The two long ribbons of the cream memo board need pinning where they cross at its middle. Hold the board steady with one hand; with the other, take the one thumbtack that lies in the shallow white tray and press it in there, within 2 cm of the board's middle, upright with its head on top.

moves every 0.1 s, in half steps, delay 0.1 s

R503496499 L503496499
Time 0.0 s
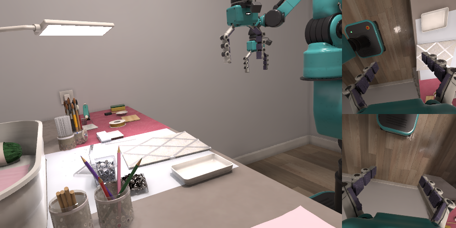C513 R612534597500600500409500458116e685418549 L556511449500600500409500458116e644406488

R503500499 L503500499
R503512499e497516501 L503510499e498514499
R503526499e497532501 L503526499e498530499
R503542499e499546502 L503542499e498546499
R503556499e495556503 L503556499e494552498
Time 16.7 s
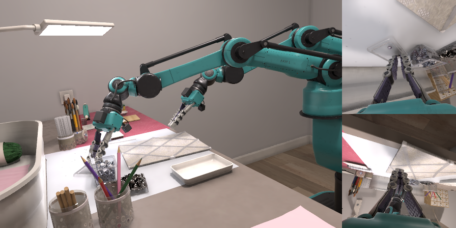C513 R494567491435564460552500414000e639499521 L432573426468578446587500450010e557504475

hold
hold
hold
hold
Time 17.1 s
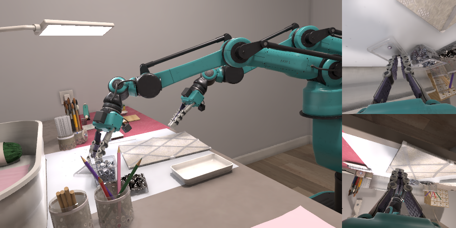C513 R494567491435564460552500414000e639499521 L432573426468578446587500450010e557504475

hold
hold
hold
hold
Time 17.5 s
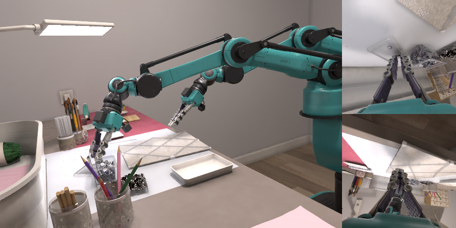C513 R494567491435564460552500414000e639499521 L432573426468578446587500450010e557504475

hold
hold
L504494501
L508486507
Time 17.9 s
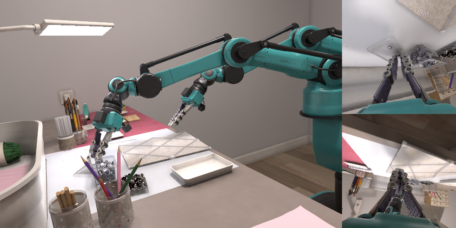C513 R494567491435564460552500414000e639499521 L432573426468578446587500450010e557504475

L514476515500502500500
L527466528500508500500
L540456538500514500500
R502500501 L563452552500524500500
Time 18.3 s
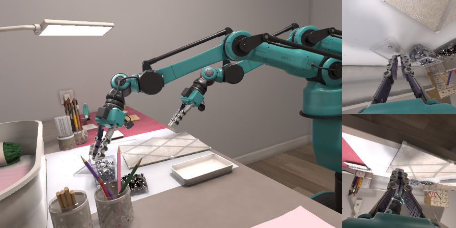C513 R494567491435564460552500414000e639499521 L435570429467578446585500448010e559498476

R502504501 L582450563500530500500
R504508499 L599456571500536500500
R504510499 L607466571501538498500
R503510499 L613478571501540498500
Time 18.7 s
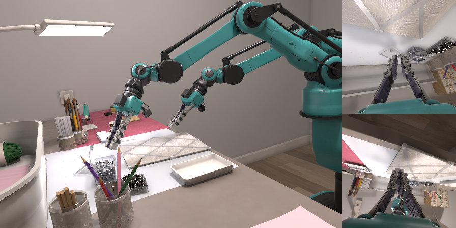C513 R494569491435564460552500414000e639499521 L448563439458577453575500434010e571476479

R503512499 L613490571501542498500
R503512499 L614502569503542499500
R503512499 L613512565503542499500
R503510499 L603524557501542498500
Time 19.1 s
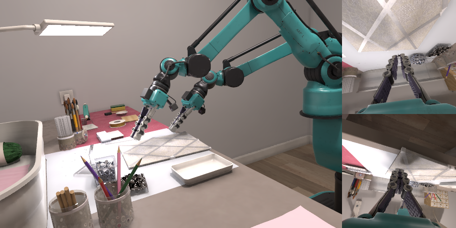C513 R494571491435564460552500414000e638501521 L466562451448577464557500418010e586460482

R503510499 L590532547501540498500
R502508501 L567534535501538498500
L547534522501536498500
R502502501 L529528514502528501500
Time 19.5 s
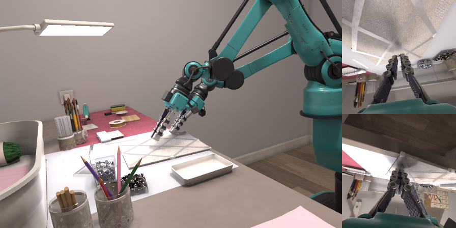C513 R494573491435564460552500414000e638502521 L480567459441578477537500407010e595454482

L521520507502518501500
L512510502500510500500
hold
L504500501501502498500
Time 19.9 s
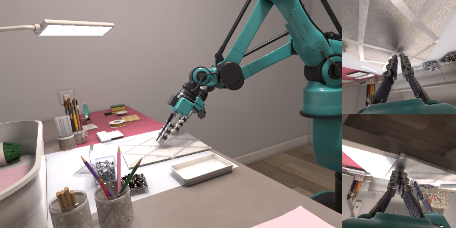C513 R494574491435564460552500414000e638502521 L483571460439577483527500404010e595454480

L502498501
hold
hold
hold
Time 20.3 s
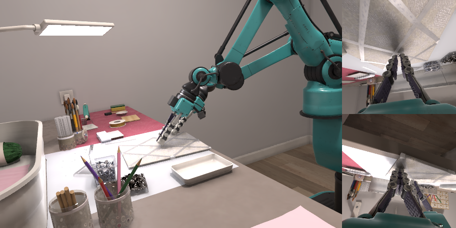C513 R494574491435564460552500414000e638503521 L483571460440578484526500404010e595454480

hold
hold
hold
hold
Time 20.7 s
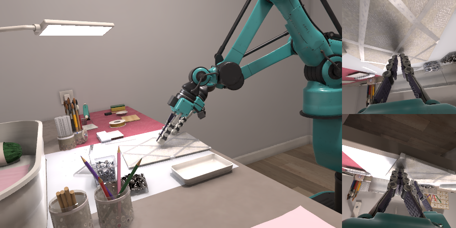C513 R494574491435564460552500414000e638502521 L483571460440578484526500404010e594454480

hold
hold
hold
hold
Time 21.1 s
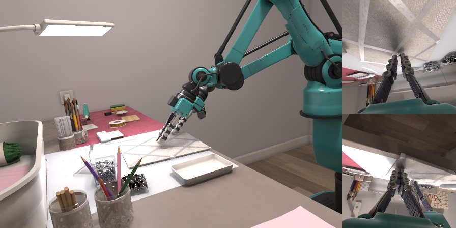C513 R494574491435564460552500414000e638502521 L483571460440578484526500404010e595454480

hold
hold
hold
hold
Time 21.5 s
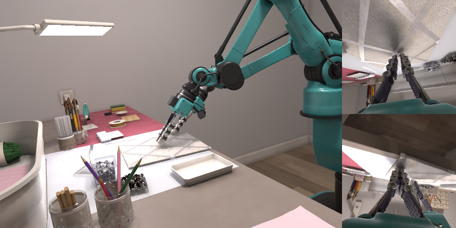C513 R494574491435564460552500414000e638502521 L483571460440578484526500404010e595454480

hold
hold
hold
hold
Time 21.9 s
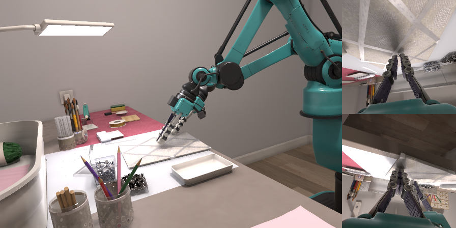C513 R494574491435564460552500414000e638502521 L483571460440578484526500404010e595454480

hold
hold
hold
hold
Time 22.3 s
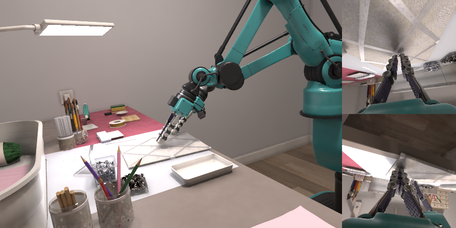C513 R494574491435564460552500414000e638502521 L483571460440578484526500404010e595454480

hold
hold
hold
hold
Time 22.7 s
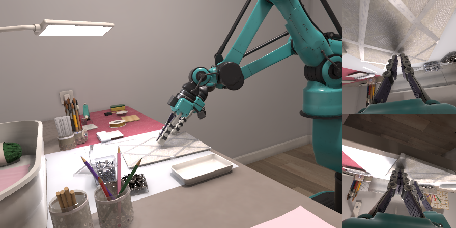C513 R494574491435564460552500414000e638502521 L483571460440578484526500404010e595454480

hold
hold
hold
hold
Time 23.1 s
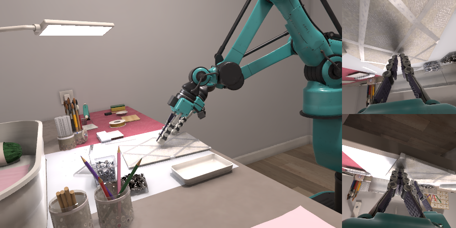C513 R494574491435564460552500414000e638502521 L483571460440578484526500404010e595454480

hold
hold
hold
hold
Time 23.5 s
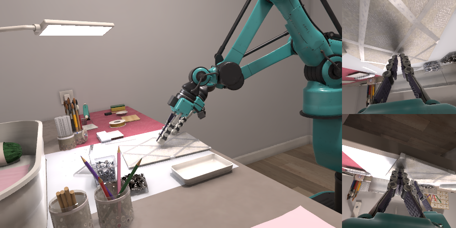C513 R494574491435564460552500414000e638502521 L483571460440578484526500404010e595454480

hold
hold
hold
hold
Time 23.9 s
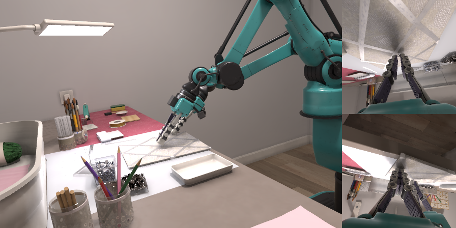C513 R494574491435564460552500414000e638502521 L483571460440578484526500404010e595454480

hold
hold
hold
hold
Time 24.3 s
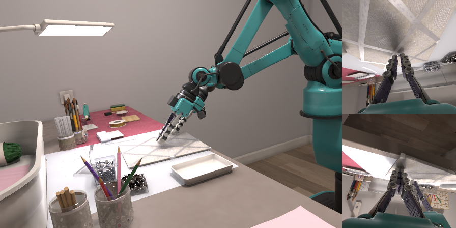C513 R494574491435564460552500414000e638502521 L483571460440578484526500404010e595454480

hold
hold
hold
hold
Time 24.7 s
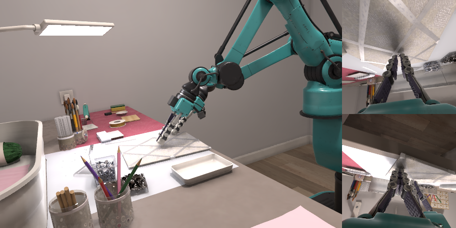C513 R494574491435564460552500414000e638502521 L483571460440578484526500404010e595454480

hold
hold
hold
hold
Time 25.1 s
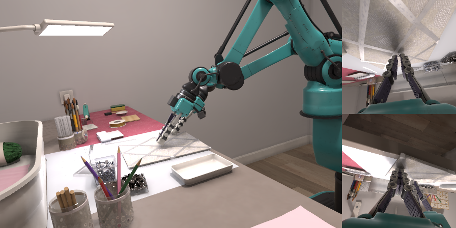C513 R494574491435564460552500414000e638502521 L483571460440578484526500404010e595454480

hold
hold
hold
hold
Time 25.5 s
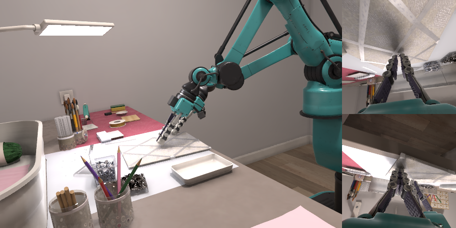C513 R494574491435564460552500414000e638502521 L483571460440578484526500404010e595454480

hold
hold
R503498499 L505496497
L505498497
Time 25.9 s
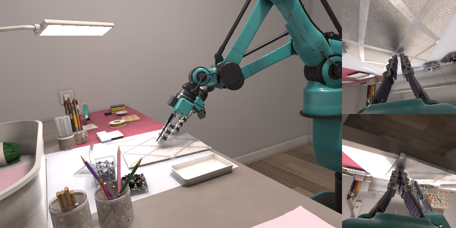C513 R494574491435564460552500414000e638502521 L483571460440578484526500404010e595454480

L505500497
R503500499
L503500499
hold
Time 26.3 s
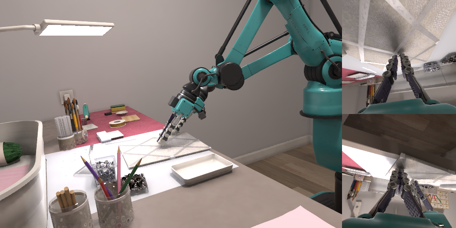C513 R494574491434564460552500414000e638502521 L484572460440578484526500404010e594454480

hold
L503498499
hold
hold
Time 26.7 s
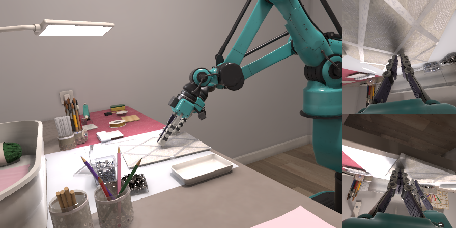C513 R494574491434564460552500414000e638502521 L484572460440578484526500404010e594454480

hold
hold
hold
hold
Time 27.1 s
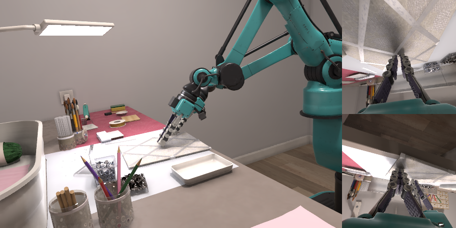C513 R494574491434564460552500414000e638502521 L484572460440578484526500404010e594454480

hold
hold
hold
hold
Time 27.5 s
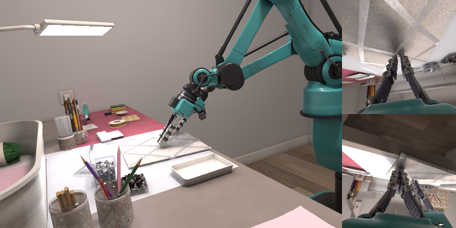C513 R494574491434564460552500414000e638502521 L484572460440578484526500404010e594454480

hold
hold
hold
hold
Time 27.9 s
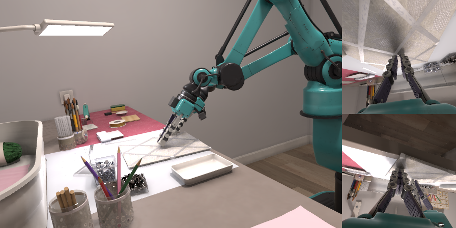C513 R494574491434564460552500414000e638502521 L484572460440578484526500404010e594454480

hold
hold
hold
hold
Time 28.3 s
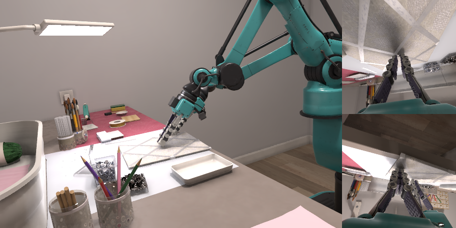C513 R494574491434564460552500414000e638502521 L484572460440578484526500404010e594454480

hold
hold
hold
hold
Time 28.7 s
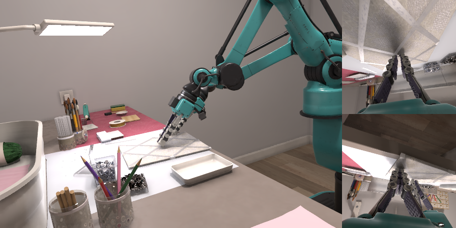C513 R494574491434564460552500414000e638502521 L484572460440578484526500404010e594454480

hold
hold
hold
hold
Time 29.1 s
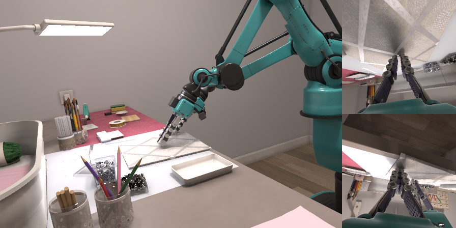C513 R494574491434564460552500414000e638502521 L484572460440578484526500404010e594454480

hold
hold
hold
hold
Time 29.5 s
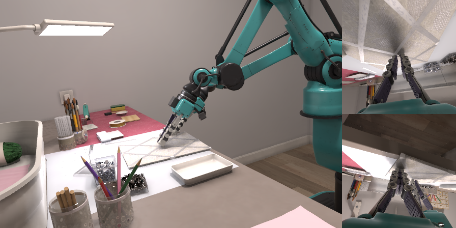C513 R494574491434564460552500414000e638502521 L484572460440578484526500404010e594454480

hold
hold
hold
hold
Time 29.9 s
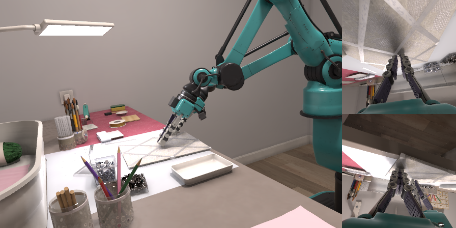C513 R494574491434564460552500414000e638502521 L484572460440578484526500404010e594454480

hold
hold
hold
hold
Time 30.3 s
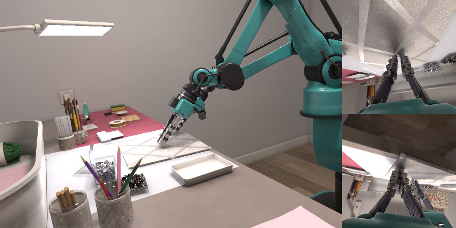C513 R494574491434564460552500414000e638502521 L484572460440578484526500404010e594454480

hold
hold
hold
hold
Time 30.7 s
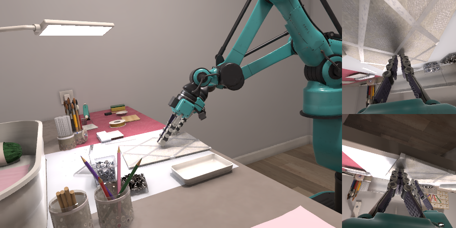C513 R494574491434564460552500414000e638502521 L484572460440578484526500404010e594454480

hold
hold
hold
hold
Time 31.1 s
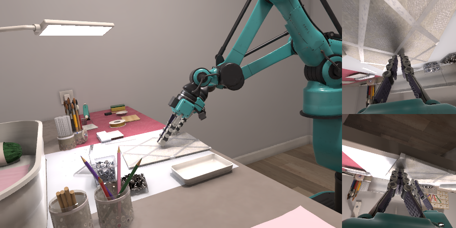C513 R494574491434564460552500414000e638502521 L484572460440578484526500404010e594454480

hold
hold
hold
hold
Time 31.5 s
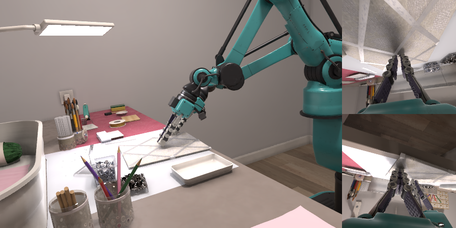C513 R494574491434564460552500414000e638502521 L484572460440578484526500404010e594454480

hold
hold
hold
hold
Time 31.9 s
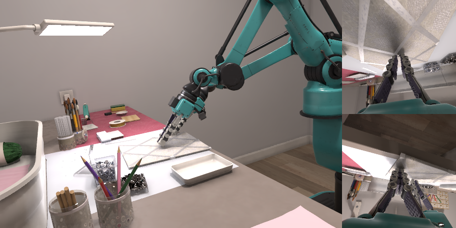C513 R494574491434564460552500414000e638502521 L484572460440578484526500404010e594454480

hold
hold
hold
hold
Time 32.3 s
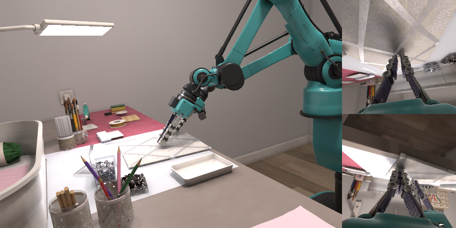C513 R494574491434564460552500414000e638502521 L484572460440578484526500404010e594454480

hold
hold
hold
hold
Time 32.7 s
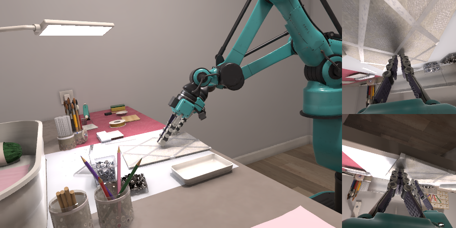C513 R494574491434564460552500414000e638502521 L484572460440578484526500404010e594454480

hold
hold
hold
hold
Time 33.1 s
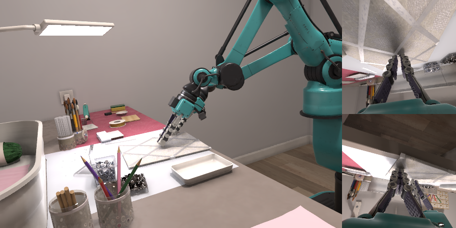C513 R494574491434564460552500414000e638502521 L484572460440578484526500404010e594454480

hold
hold
hold
hold
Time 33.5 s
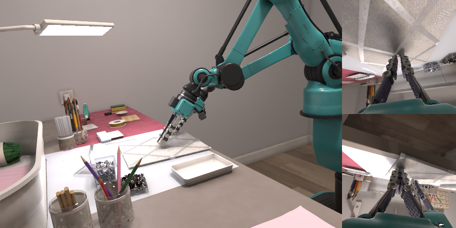C513 R494574491434564460552500414000e638502521 L484572460440578484526500404010e594454480

hold
hold
hold
hold
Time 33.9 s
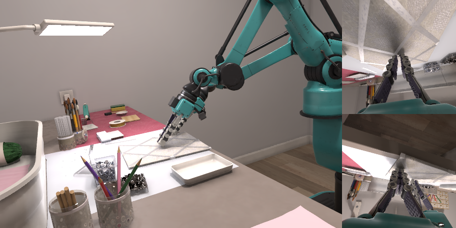C513 R494574491434564460552500414000e638502521 L484572460440578484526500404010e594454480

hold
hold
hold
hold
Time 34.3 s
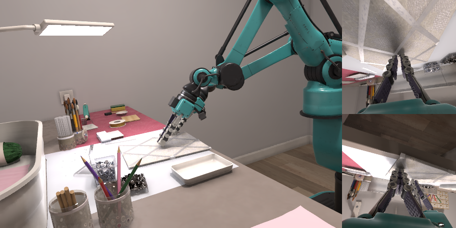C513 R494574491434564460552500414000e638502521 L484572460440578484526500404010e594454480

hold
hold
hold
hold
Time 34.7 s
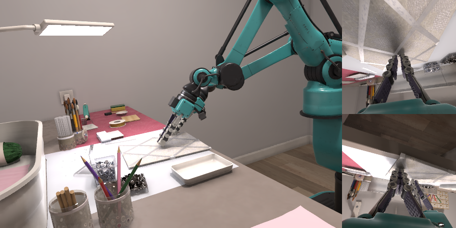C513 R494574491434564460552500414000e638502521 L484572460440578484526500404010e594454480

hold
hold
hold
hold
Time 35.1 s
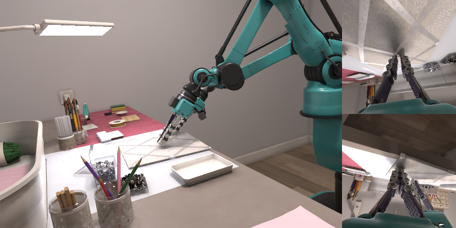C513 R494574491434564460552500414000e638502521 L484572460440578484526500404010e594454480

hold
hold
hold
hold
